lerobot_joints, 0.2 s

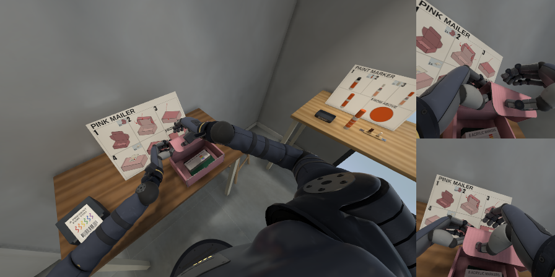R joints 27 46 -36 130 21 -60 63, 524 -124 227, 35 41 -84, 92 1 39, 50, tips 14 12 124, 21 77 125, 4 77 126, -12 77 122, -27 79 110. L joints 30 21 -65 104 -38 -35 148, 536 -95 181, 36 -91 -21, -93 -33 -17, 1, tips 19 -38 123, 21 -54 125, 5 -56 125, -12 -59 120, -28 -60 109. Torso joints 718. Base. Camera 118 -37 648, 59 -32 -74, -48 -88 0
{"right_j1.pos": 26.8, "right_j2.pos": 45.8, "right_j3.pos": -35.8, "right_j4.pos": 129.8, "right_j5.pos": 21.4, "right_j6.pos": -59.5, "right_j7.pos": 62.6, "right_grip.pos": 52, "right_thumb_x.pos": 13.7, "right_thumb_y.pos": 11.9, "right_thumb_z.pos": 124.3, "right_index_x.pos": 21.2, "right_index_y.pos": 77.1, "right_index_z.pos": 125.4, "right_middle_x.pos": 4.0, "right_middle_y.pos": 76.5, "right_middle_z.pos": 125.5, "right_ring_x.pos": -12.4, "right_ring_y.pos": 77.3, "right_ring_z.pos": 121.6, "right_little_x.pos": -27.2, "right_little_y.pos": 79.1, "right_little_z.pos": 109.5, "left_j1.pos": 29.9, "left_j2.pos": 21.5, "left_j3.pos": -65.1, "left_j4.pos": 103.6, "left_j5.pos": -37.9, "left_j6.pos": -35.2, "left_j7.pos": 147.7, "left_grip.pos": 1, "left_thumb_x.pos": 18.7, "left_thumb_y.pos": -38.4, "left_thumb_z.pos": 122.5, "left_index_x.pos": 21.0, "left_index_y.pos": -54.0, "left_index_z.pos": 124.7, "left_middle_x.pos": 5.0, "left_middle_y.pos": -55.7, "left_middle_z.pos": 125.3, "left_ring_x.pos": -12.1, "left_ring_y.pos": -59.4, "left_ring_z.pos": 120.1, "left_little_x.pos": -27.8, "left_little_y.pos": -60.3, "left_little_z.pos": 109.4, "t1.pos": 717.8, "forward.pos": 0.0, "left.pos": 0.0, "turn_left.pos": 0.0}

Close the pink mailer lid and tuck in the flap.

{"right_j1.pos": 26.7, "right_j2.pos": 45.9, "right_j3.pos": -35.8, "right_j4.pos": 129.4, "right_j5.pos": 21.3, "right_j6.pos": -59.0, "right_j7.pos": 62.3, "right_grip.pos": 35, "right_thumb_x.pos": 10.6, "right_thumb_y.pos": 18.0, "right_thumb_z.pos": 124.3, "right_index_x.pos": 21.2, "right_index_y.pos": 76.9, "right_index_z.pos": 125.4, "right_middle_x.pos": 4.0, "right_middle_y.pos": 77.3, "right_middle_z.pos": 125.1, "right_ring_x.pos": -12.5, "right_ring_y.pos": 77.9, "right_ring_z.pos": 121.7, "right_little_x.pos": -27.1, "right_little_y.pos": 79.3, "right_little_z.pos": 109.7, "left_j1.pos": 30.0, "left_j2.pos": 21.1, "left_j3.pos": -65.3, "left_j4.pos": 103.2, "left_j5.pos": -37.2, "left_j6.pos": -35.7, "left_j7.pos": 147.5, "left_grip.pos": 0, "left_thumb_x.pos": 17.1, "left_thumb_y.pos": -61.3, "left_thumb_z.pos": 111.6, "left_index_x.pos": 20.1, "left_index_y.pos": -39.5, "left_index_z.pos": 118.0, "left_middle_x.pos": 5.1, "left_middle_y.pos": -44.5, "left_middle_z.pos": 119.3, "left_ring_x.pos": -12.1, "left_ring_y.pos": -59.0, "left_ring_z.pos": 119.9, "left_little_x.pos": -26.1, "left_little_y.pos": -56.4, "left_little_z.pos": 108.3, "t1.pos": 716.8, "forward.pos": 0.0, "left.pos": 0.0, "turn_left.pos": 0.0}
